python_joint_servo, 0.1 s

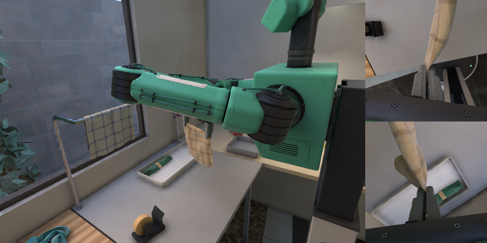R joints 78 25 -74 106 80 -97 -76, 541 -26 358, 6 11 -99, 43 90 12, 3. L joints 103 21 -100 131 95 -86 83, 366 50 357, 6 12 -99, -42 -90 -13, 3. Torso joints 792. Base. Camera -40 773 730, 56 -75 -34, -81 -58 -5
right.servo_j([1.367, 0.429, -1.287, 1.848, 1.404, -1.688, -1.325])
right.gripper.move(0.003)
left.servo_j([1.806, 0.373, -1.738, 2.285, 1.658, -1.499, 1.445])
left.gripper.move(0.003)
torso.move(0.792)
base.move(0.000, 0.000, 0.000)

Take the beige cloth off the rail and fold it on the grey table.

right.servo_j([1.345, 0.391, -1.333, 1.806, 1.383, -1.682, -1.452])
right.gripper.move(0.000)
left.servo_j([1.745, 0.355, -1.769, 2.286, 1.600, -1.447, 1.603])
left.gripper.move(0.000)
